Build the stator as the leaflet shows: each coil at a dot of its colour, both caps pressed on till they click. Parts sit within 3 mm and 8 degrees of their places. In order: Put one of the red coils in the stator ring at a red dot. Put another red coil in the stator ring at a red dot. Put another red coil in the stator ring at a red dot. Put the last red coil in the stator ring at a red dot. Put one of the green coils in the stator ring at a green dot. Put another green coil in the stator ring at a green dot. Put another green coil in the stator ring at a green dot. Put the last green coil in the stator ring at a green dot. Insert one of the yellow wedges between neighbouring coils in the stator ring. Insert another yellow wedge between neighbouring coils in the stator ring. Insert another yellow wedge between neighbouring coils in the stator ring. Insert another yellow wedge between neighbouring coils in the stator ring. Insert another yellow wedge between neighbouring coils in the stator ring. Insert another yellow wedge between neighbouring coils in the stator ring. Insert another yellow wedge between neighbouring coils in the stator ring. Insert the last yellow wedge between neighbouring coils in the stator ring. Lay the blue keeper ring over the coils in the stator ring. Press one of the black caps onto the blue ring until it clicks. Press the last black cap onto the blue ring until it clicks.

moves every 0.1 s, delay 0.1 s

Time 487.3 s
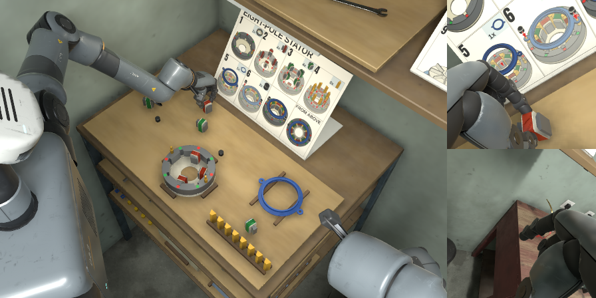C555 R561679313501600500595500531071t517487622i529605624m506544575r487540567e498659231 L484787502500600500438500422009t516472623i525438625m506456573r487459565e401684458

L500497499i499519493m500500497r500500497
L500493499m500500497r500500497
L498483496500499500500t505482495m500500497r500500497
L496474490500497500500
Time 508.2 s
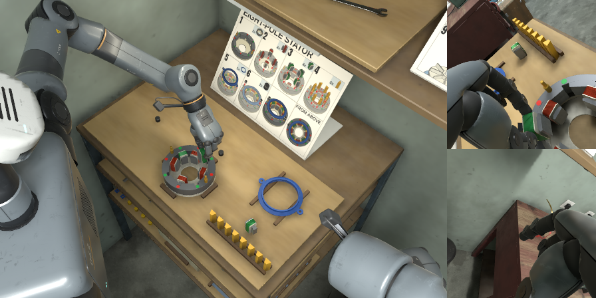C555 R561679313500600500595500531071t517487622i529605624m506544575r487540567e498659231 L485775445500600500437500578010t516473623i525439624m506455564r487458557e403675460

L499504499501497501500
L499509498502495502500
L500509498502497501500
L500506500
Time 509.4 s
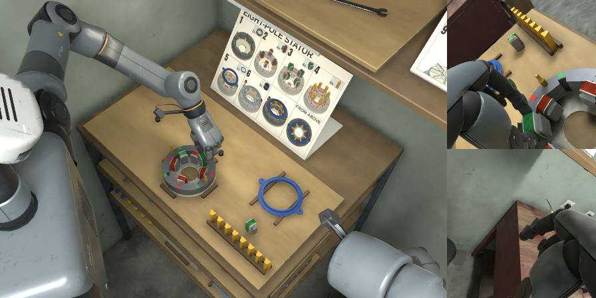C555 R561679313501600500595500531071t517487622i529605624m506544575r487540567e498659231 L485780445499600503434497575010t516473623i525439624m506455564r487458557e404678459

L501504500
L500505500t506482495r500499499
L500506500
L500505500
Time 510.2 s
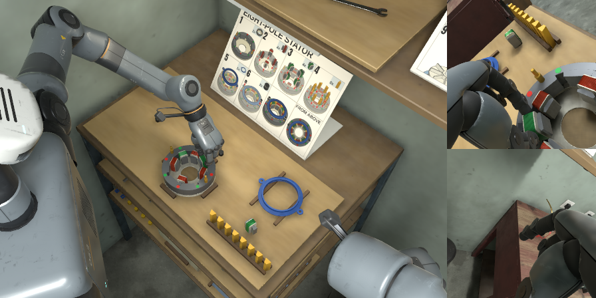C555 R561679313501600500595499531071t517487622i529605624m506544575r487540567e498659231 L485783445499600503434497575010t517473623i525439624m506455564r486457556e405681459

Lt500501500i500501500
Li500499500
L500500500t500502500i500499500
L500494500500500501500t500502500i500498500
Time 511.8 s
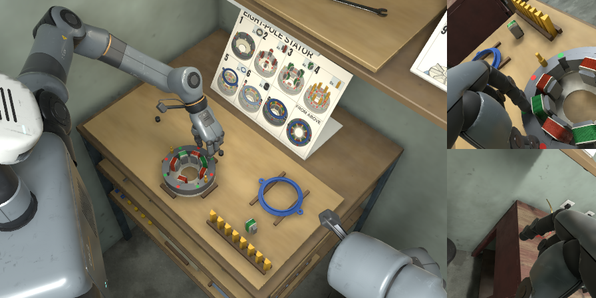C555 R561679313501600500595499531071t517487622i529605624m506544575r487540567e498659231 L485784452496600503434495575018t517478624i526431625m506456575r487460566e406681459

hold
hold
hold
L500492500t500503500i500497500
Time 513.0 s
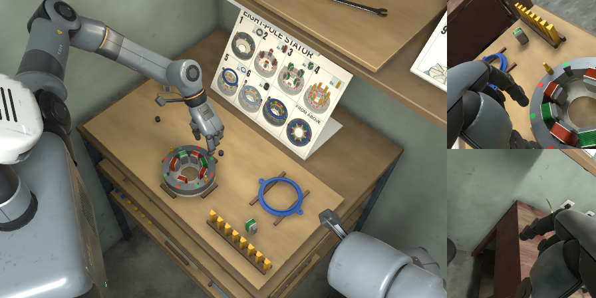C555 R561679313501600500595500531071t517487622i529605624m506544575r487540567e498659231 L485777452496600504434495575030t517485624i526422625m506456575r487460566e404676460

Le504494501
Le509489502
Le509488502
Le508488501
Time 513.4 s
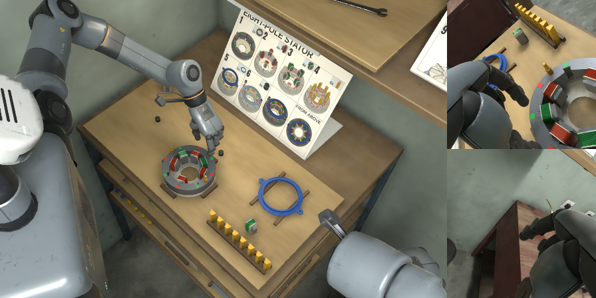C555 R561679313501600500595499531071t517487622i529605624m506544575r487540567e498659231 L485776452496600503434495575030t517485624i526422625m506456575r487460566e407672460

Re500500500 Le508489501
Le508488500
Le509489500
Re500498501 Le509489500
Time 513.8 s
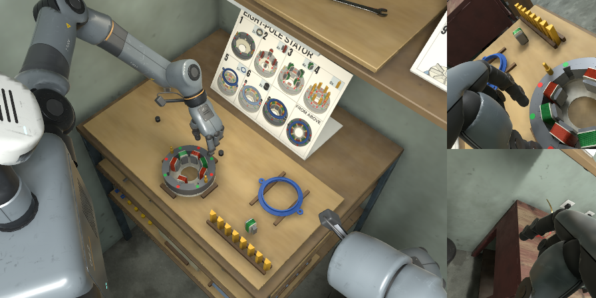C555 R561679313501600500595499531071t517487622i529605624m506544575r487540567e498659231 L484776452496600504434495575030t517485624i526422625m506456575r487460566e411668460

Le509490500
Re501503500 Le509490499
Le511489499
L500500500e509491499
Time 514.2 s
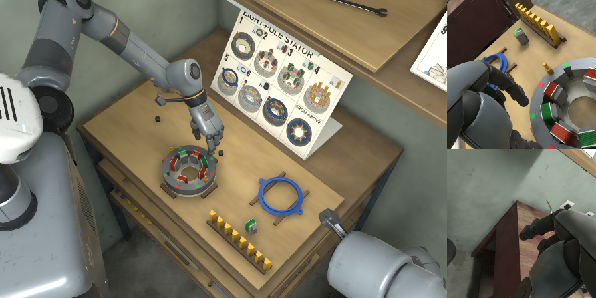C555 R561679313500600500595500531071t517487622i529605624m506544575r487540567e498659231 L484777452496600503434495575030t517485624i526422625m506456575r487460566e415663460

Le511488498
Re500499500 Le513489498
Le512490498
Le510491498
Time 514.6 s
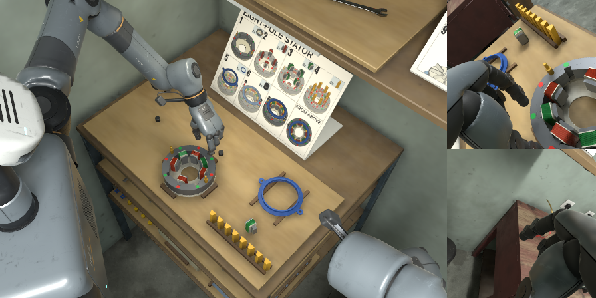C555 R561679313501600500595499531071t517487622i529605624m506544575r487540567e498660231 L485776452496600503434495575030t517485624i526422625m506456575r487460566e419660460

hold
hold
hold
L493500513502492500500
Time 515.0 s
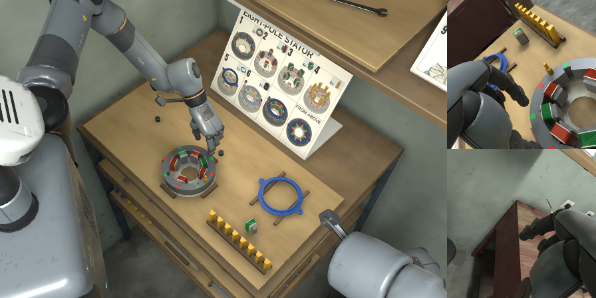C555 R561679313501600500595499531071t517487622i529605624m506544575r487540567e498659231 L484777452496600503434495575030t517485624i526422625m506456575r487460566e421658459

L485501528504484500500e472503502
L477502539506478499500e461505501
L473502548508474498500e459502498
L473502549508472498500e467502497
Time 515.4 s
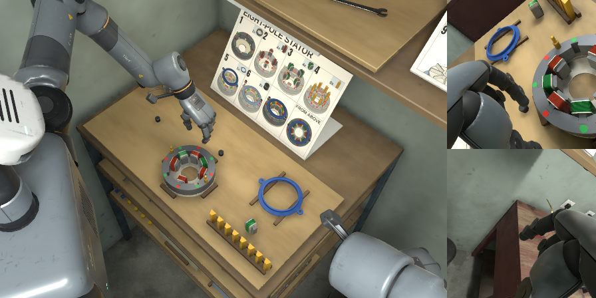C555 R561679313500600500595500531071t517487622i529605624m506544575r487540567e498659231 L476777468496599510414491550030t517485624i526422625m506456575r487460566e407659459

L475502548507473498500
L481501535506480498500
L490501518504490499500
L496500509502495499500
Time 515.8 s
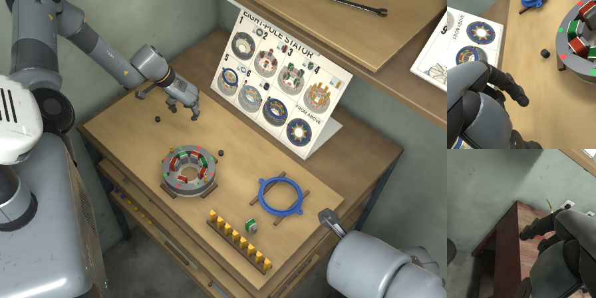C555 R561679313501600500595499531071t517487622i529605624m506544575r487540567e498659231 L467778483494598516403490522030t517485624i526422625m506456575r487460566e399659458

L497500507502496499500
L496500507502496499500
L496500508501496500500
L497500508501496500500
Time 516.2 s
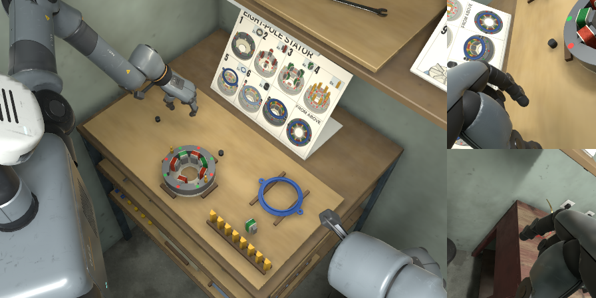C555 R561679313501600500595500531071t517487622i529605624m506544575r487540567e498659231 L466778487494598518402491516030t517485624i526422625m506456575r487460566e397659458

L498501508502496499500e491506499
L495501507502495499500e486506499
L494501506501496500500e486507497
L496500507501496500500e487510497
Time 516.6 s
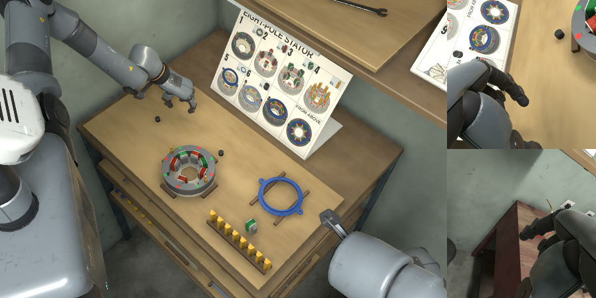C555 R561679313500600500595500531071t517487622i529605624m506544575r487540567e498659231 L464778489494598519401491510030t517485624i526422625m506456575r487460566e394661457

L496499509501495499500e486509496
L496499508501496499500e487508496
L496499508502496499500e490508498
L496500510502495499500e488510497
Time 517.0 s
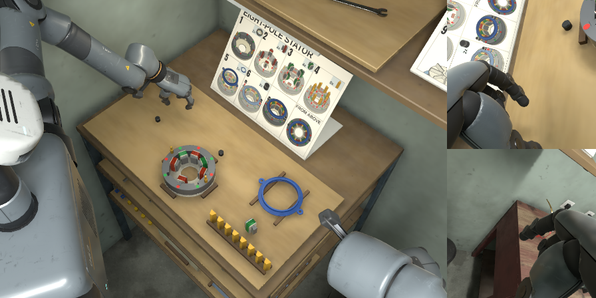C555 R561679313501600500595500531071t517487622i529605624m506544575r487540567e498659231 L463778492493598520400492504030t517485624i526422625m506456575r487460566e389664456

L490502518503490498500e479519494
L483502531505483497500e469530489
L478502538507479496500
L475501544508477494500
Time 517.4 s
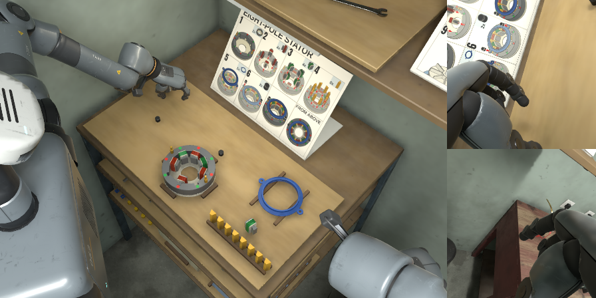C555 R561679313500600500595500531071t517487622i529605624m506544575r487540567e498659231 L458779503492597524401496484030t517485624i526422625m506456575r487460566e381672454

L474501546508476494500
L498499498501500501500 B500500501
hold
hold
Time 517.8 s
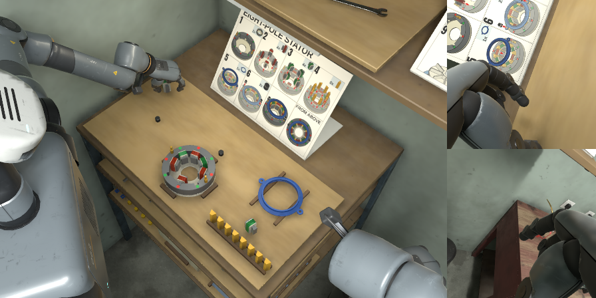C555 R561679314500600500595500530071t517487622i529605624m506544575r487540567e498659231 L455779509491596527403498475030t517485624i526422625m506456575r487460566e374680450

L499499498500500500500
hold
L501499498t500501500i500499500
L512498493499504501500t500504500i500496500
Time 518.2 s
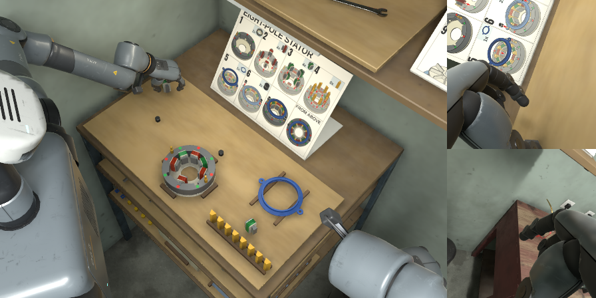C555 R561679314500600500595500531071t517487622i529605624m506544575r487540567e498659231 L455779509491596527403498475030t517485624i526422625m506456575r487460566e374680450

L525496486497508501500
R500500499 L537494481496510501500
L544494477496511502500t500501500
L549493472496513502500
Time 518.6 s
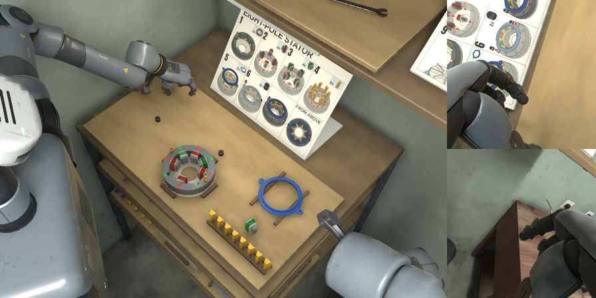C555 R561679313501600500595499531071t517487622i529605624m506544575r487540567e498659231 L466777502493597524401496486035t517489624i527418625m506456575r487460566e382675454

L549493466496513502500
L548493461496513502500
L546494457495513501500
L542494454495513501500
